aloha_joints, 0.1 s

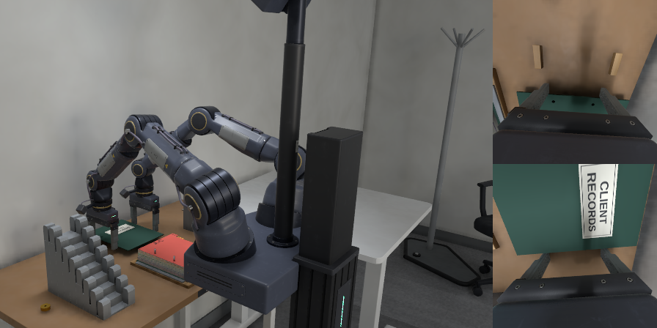R joints -15 77 -15 56 -7 51 104, 616 -85 26, -1 0 -100, 100 2 -1, 100. L joints -18 77 -26 58 7 50 -83, 614 106 27, 0 0 -100, 100 2 0, 100. Torso joints 577. Base. Camera -647 1079 746, 55 -79 -27, -81 -58 4
[-0.314, 1.350, -0.452, 1.018, 0.128, 0.874, -1.441, 0.91, -0.254, 1.348, -0.259, 0.978, -0.114, 0.895, 1.812, 0.91, 0.577, 0.000, 0.000, 0.000]

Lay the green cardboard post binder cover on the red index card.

[-0.315, 1.351, -0.452, 1.018, 0.128, 0.873, -1.439, 0.91, -0.256, 1.352, -0.259, 0.973, -0.113, 0.896, 1.814, 0.91, 0.577, 0.000, 0.000, -0.001]
